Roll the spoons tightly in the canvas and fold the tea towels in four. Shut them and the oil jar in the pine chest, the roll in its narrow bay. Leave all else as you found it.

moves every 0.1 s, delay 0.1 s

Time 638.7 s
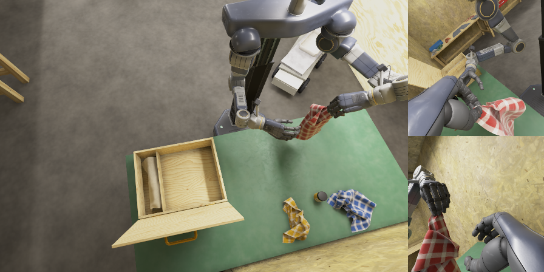C567 R606727357595523521529451418039t515520624i521575625m504574625r487575622l472577609e547757439 L639701363494599509600506499000t516454621i517441626m504442625r487448622l473446609e702702400

R500498501499501499500
hold
hold
R503499504501504498500e507497511
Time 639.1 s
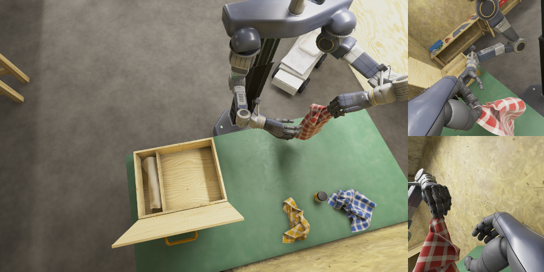C567 R606727357596522519528450418039t515520624i521575625m504574625r487575622l472577609e548757439 L639701363494599509600506499000t516454621i517441626m504442625r487448622l473446609e702702400

R506500507501508497500
R507500509501510496500
R508500509501510496500l500499500
R508500508501510496500i500499500e504486528
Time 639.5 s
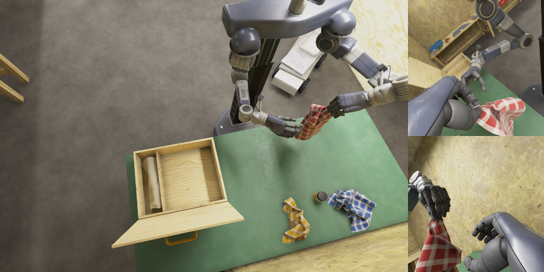C567 R609726359598517507514450414039t515520624i521575625m504574625r487575622l472577609e552752452 L639701363494599509600506499000t516454621i517441626m504442625r487448622l473446609e702702400

R507500507501510496500i500501500r500499500e498486526
R507500507501510496500t500505500i500498500m500499500e494486524
R507501507502510496500t500500501i500501500m500501500e493486523
R507501508502510496500t500505500i500497500m500499500e498484522
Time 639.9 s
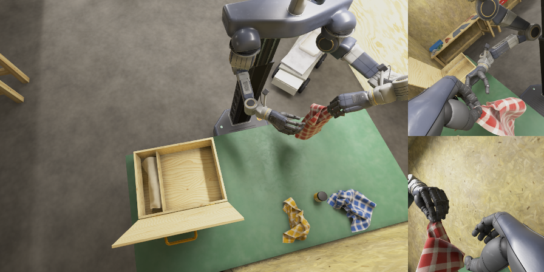C567 R613727361599511492498452412036t515522624i521574625m504574625r487574622l472576609e551746463 L639701363494599509600506499000t516454621i517441626m504442625r487448622l473446609e702702400

R508500507501509496500t500498500i500499500
R508500504500506497500i500499500
R508500501t500498500l500499500
R508500499
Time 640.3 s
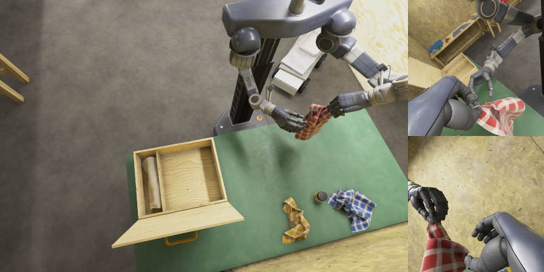C567 R616727363598507483488453412037t515521624i521573625m504573625r487574622l472576609e552742468 L639701364494599509600506499000t516454621i517441626m504442625r487448622l473446609e702702400

R508501499
R507500500
R507500500t500501500r500499500
R508500499t500501500m500499500
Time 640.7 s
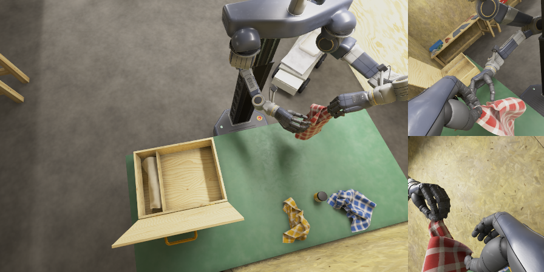C567 R620727362598507483488453412037t515521624i521573625m504573625r487574622l472575609e552743467 L639701363494599509600506499000t516454621i517441626m504442625r487448622l473446609e702702400

R509500500t500500499
R508501499t500499500
R507501499t500499500
hold
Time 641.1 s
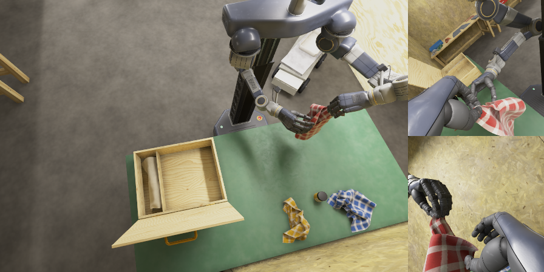C567 R624727361598507483489453412036t515521624i521573625m504572625r487573622l472575609e552744465 L639701363494599509600506499000t516454621i517441626m504442625r487448622l473446609e702702400

R500499501
hold
hold
hold
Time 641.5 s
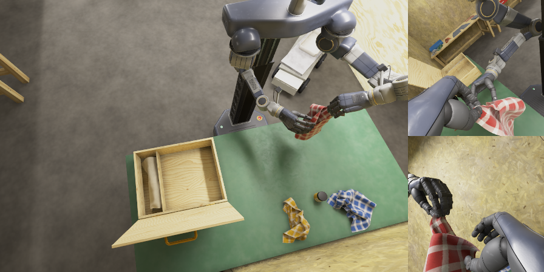C567 R625727361598507483489453413037t515521624i521573625m504572625r487573622l472575609e552745464 L639701363494599509600506499000t516454621i517441626m504442625r487448622l473446609e702702400

hold
hold
R498500501
hold
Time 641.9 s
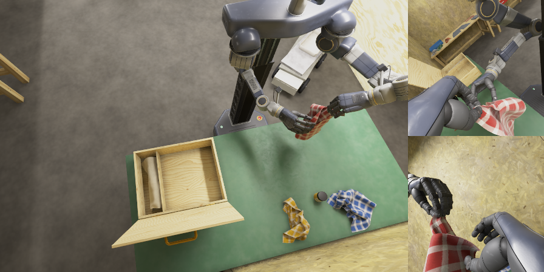C567 R625727361598507483489453412037t515521624i521573625m504572625r487573622l472575609e552745464 L639701363494599509600506499000t516454621i517441626m504442625r487448622l473446609e702702400

hold
hold
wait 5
Rt500505500i500496500m500496500r500495500l500494500
hold
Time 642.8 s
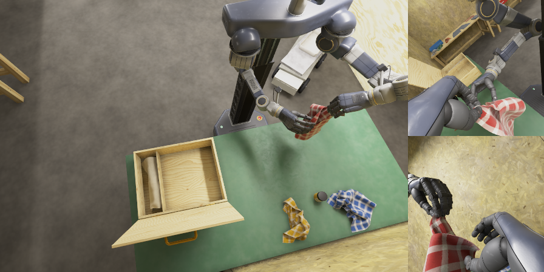C567 R625727361598507483489453412035t515521624i521572625m504572625r487572622l472574609e552745464 L639701363494599509600506499000t516454621i517441626m504442625r487448622l473446609e702702400

Ri500496500m500496500r500494500l500494500
Rt500504500i500496500m500496500r500494500l500495500
Rt500504500i500496500m500496500r500494500l500495500
Rt500504500i500496500m500496500r500494500l500495500
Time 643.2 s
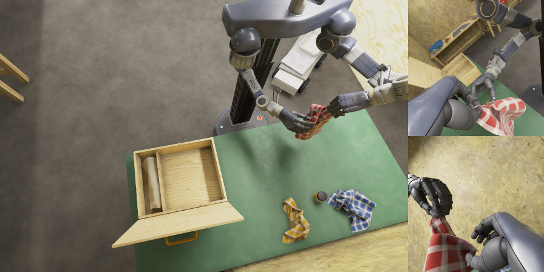C567 R625727361598507483489453412024t515527624i521566625m504566625r487564622l472567609e552745464 L639701363494599509600506499000t516454621i517441626m504442625r487448622l473446609e702702400

Rt500504500i500496500m500496500r500494500l500495500
Rt500504500i500496500m500496500r500494500l500495500
Rt500504500i500496500m500496500r500494500l500495500
Rt500504500i500496500m500495500r500494500l500495500
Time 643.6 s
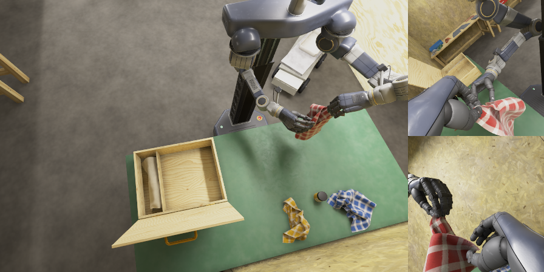C567 R625727361598507483489453412014t515532624i521562625m504561625r487557622l472560609e552745464 L639701363494599509600506499000t516454621i517441626m504442625r487448622l473446609e702702400

Rt500504500i500496500m500495500r500494500l500495500
Rt500504500i500495500m500495500l500495500
Rt500504500i500495500m500495500l501496500
Rt500505500i500495500m500495500
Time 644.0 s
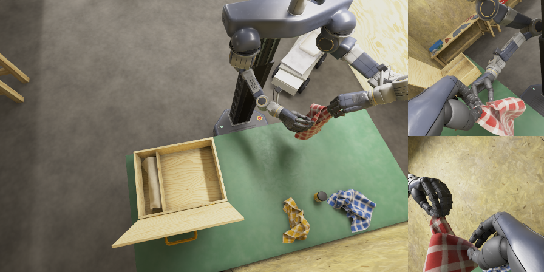C567 R625727361598507483489453412005t515536624i521557625m504556625r487551622l472555609e552745464 L639701363494599509600506499000t516454621i517441626m504442625r487448622l473446609e702702400

Rt500505500i500495500m500495500
Rt500505500i500495500m500495500r500497500l500497500
Rt499506500i500494499m500495500r500496500l500495500
Rt500507499i500493498m500496500
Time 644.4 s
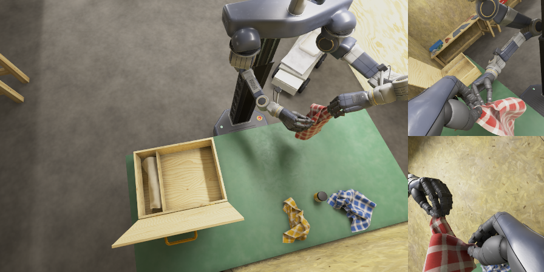C567 R625727361598507483489453412000t515539625i522553626m504550626r487549622l472551609e552745464 L639701363494599509600506499000t516454621i517441626m504442625r487448622l473446609e702702400

Rt500506499i499496499m500499499
Rt502517493i498489496m501495497
Rt503530486i497483493m501491495
Rt505538480i498478490m501488494
Rt505537480
